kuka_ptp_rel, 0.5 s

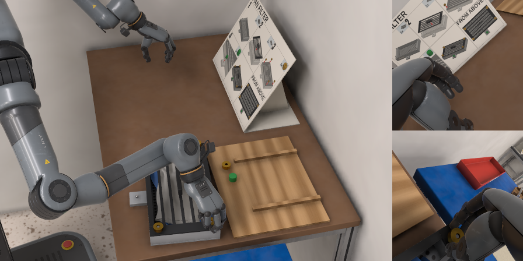R joints -5 56 -16 106 15 -89 103, 455 -507 63, 0 1 -100, 17 -98 -1, 21, tips 16 27 124, 25 65 125, 6 65 125, -13 41 67. L joints 66 69 -87 118 40 -47 67, 572 131 155, -1 2 -100, -95 32 2, 46, tips 17 -16 124, 26 -78 125, 6 -78 125, -15 -78 121. Torso joints 757. Base. Camera -22 -1447 1307, 32 68 -66, 90 -43 -1

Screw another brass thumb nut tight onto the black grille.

R: PTP_REL {A1 4.12, A2 -3.29, A3 -0.52, A4 -3.39, A5 -0.02, A6 -7.67, A7 7.08}
R: GRIP(2.8)
R: SET_thumb({thumb_x 3.7, thumb_y 28.0, thumb_z -11.8})
R: SET_index({index_x -0.2, index_y -13.1, index_z -5.9})
R: SET_middle({middle_x 0.0, middle_y -12.0, middle_z -6.8})
R: SET_ring({ring_x 0.1, ring_y 0.0, ring_z -3.1})
L: PTP_REL {A1 0.00, A2 -0.07, A3 -0.01, A4 -0.02, A5 -0.04, A6 -0.05, A7 0.03}
L: GRIP(45.8)
